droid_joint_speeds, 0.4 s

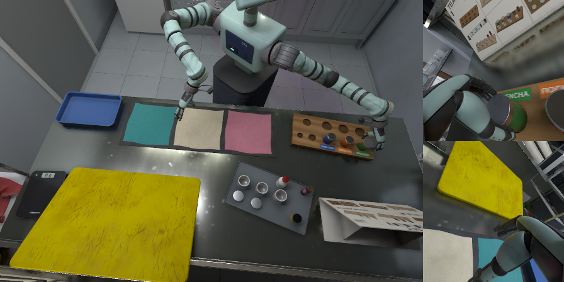R joints 117 28 -91 83 -129 85 -120, 557 63 194, 0 0 -100, 100 0 0, 81, tips 13 -10 103, 18 89 104, 3 90 105. L joints -38 44 79 79 80 -85 25, 3 808 72, 0 1 -100, -38 -93 -1, 61, tips 13 -2 104, 18 -76 106, 3 -75 105. Torso joints 228. Base. Camera 906 530 1055, -33 -29 -90, -68 73 1

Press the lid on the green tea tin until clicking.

[0.00, 0.00, 0.00, 0.00, 0.00, 0.00, 0.00, 0.00, 0.000, 0.000, 0.000, 0.000, 0.000, 0.000, 0.000, 0.000, 0.000, -0.04, 0.02, 0.01, 0.02, 0.04, -0.06, 0.08, 0.26, 0.000, -0.004, -0.001, 0.000, 0.000, 0.000, 0.000, 0.000, 0.000, 0.000, 0.000, 0.000, 0.000]
